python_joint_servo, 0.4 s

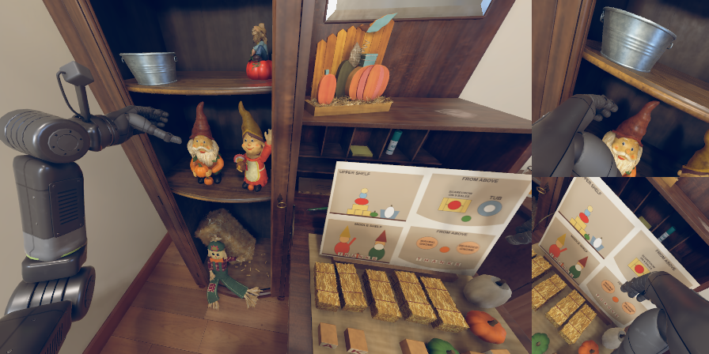R joints 105 106 -55 130 104 -86 20, 313 -397 286, 0 0 -100, 99 14 0, 96, tips 15 -12 123, 21 106 124, 4 106 125, -13 107 122, -28 104 102. L joints 61 36 -1 112 40 -83 73, 603 286 375, 61 -64 -47, -78 -60 -19, 96, tips 15 18 120, 21 -111 121, 4 -112 122, -13 -113 118, -28 -110 98. Torso joints 177. Base. Camera 171 6 540, 80 6 -59, 7 -100 -1
right.servo_j([1.830, 1.849, -0.956, 2.266, 1.807, -1.502, 0.348])
right.gripper.move(0.096)
right.move_thumb(0.015, -0.012, 0.123)
right.move_index(0.021, 0.106, 0.124)
right.move_middle(0.004, 0.106, 0.125)
right.move_ring(-0.013, 0.107, 0.122)
right.move_little(-0.028, 0.104, 0.102)
left.servo_j([1.069, 0.623, -0.016, 1.953, 0.706, -1.445, 1.277])
left.gripper.move(0.096)
left.move_thumb(0.015, 0.018, 0.120)
left.move_index(0.021, -0.111, 0.121)
left.move_middle(0.004, -0.112, 0.122)
left.move_ring(-0.013, -0.113, 0.118)
left.move_little(-0.028, -0.110, 0.098)
torso.move(0.177)
base.move(0.000, 0.000, 0.000)

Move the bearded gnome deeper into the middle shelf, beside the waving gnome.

left.servo_j([1.067, 0.450, 0.019, 1.676, 0.701, -1.170, 1.280])
left.move_index(0.021, -0.112, 0.121)
left.move_middle(0.004, -0.113, 0.122)
left.move_ring(-0.013, -0.112, 0.118)
left.move_little(-0.028, -0.111, 0.098)
